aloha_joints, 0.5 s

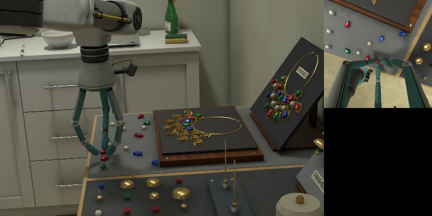R joints 102 45 -108 119 -92 76 -11, 408 -117 28, 0 0 -100, -10 -99 0, 20, tips 0 -17 199, 14 8 199, -14 8 199. Torso joints 291. Base. Camera 569 -1212 489, -2 95 -32, 100 1 -4
[1.787, 0.787, -1.890, 2.076, -1.605, 1.333, -0.188, 0.12, 0.000, -0.017, 0.199, 0.014, 0.008, 0.199, -0.014, 0.008, 0.199, 0.291, 0.000, 0.000, 0.000]

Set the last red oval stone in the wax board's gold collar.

[1.755, 0.781, -1.903, 2.064, -1.639, 1.311, -0.186, 0.12, 0.000, -0.018, 0.199, 0.014, 0.008, 0.199, -0.014, 0.008, 0.199, 0.291, 0.000, 0.000, 0.000]
